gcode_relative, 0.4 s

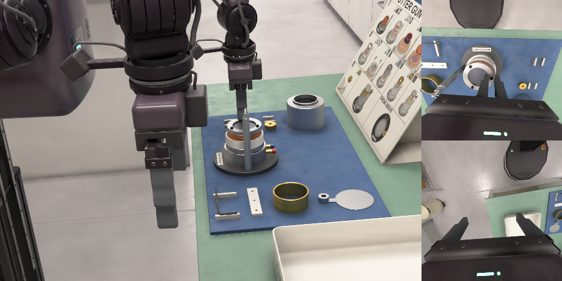R 336 -466 314, 0 0 -100, 0 100 0, 110. L 407 183 111, 0 0 -100, -2 100 0, 12. Base. Camera 426 -1080 672, -6 89 -44, 100 4 -7

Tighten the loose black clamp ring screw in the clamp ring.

T2 G91 G1 X0.1 Y-0.6 Z-0.8 A0.1 B0.0 C0.2 S2.8
